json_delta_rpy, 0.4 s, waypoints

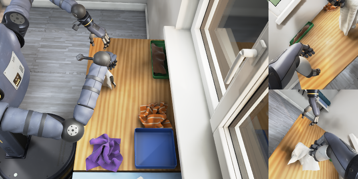R 482 156 906, 1 7 -100, 12 99 8, 0, tips 16 38 124, 22 50 126, 3 46 125, -13 47 122, -27 49 109. L 428 370 852, 0 -3 -100, -97 25 0, 56, tips 15 -12 124, 21 -82 125, 4 -82 125, -13 -83 122, -27 -85 109. Base. Camera 577 -668 1846, 4 59 -80, 100 0 5

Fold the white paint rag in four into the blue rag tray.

{"right": {"position": {"x": 3.3, "y": -5.1, "z": 14.5}, "rotation": {"roll": 0.3, "pitch": -0.1, "yaw": -2.5}, "thumb": {"thumb_x": 4.6, "thumb_y": 35.3, "thumb_z": -19.3}, "index": {"index_x": -4.1, "index_y": -23.7, "index_z": -12.5}, "middle": {"middle_x": 2.8, "middle_y": -9.0, "middle_z": -5.6}, "little": {"little_x": 0.1, "little_y": 0.0, "little_z": 0.0}}, "left": {"thumb": {"thumb_x": 0.1, "thumb_y": 0.2, "thumb_z": 0.0}, "index": {"index_x": 0.0, "index_y": -0.2, "index_z": 0.0}, "middle": {"middle_x": 0.0, "middle_y": -0.2, "middle_z": 0.0}, "ring": {"ring_x": 0.0, "ring_y": 0.4, "ring_z": 0.0}, "little": {"little_x": 0.0, "little_y": 0.6, "little_z": 0.0}}}
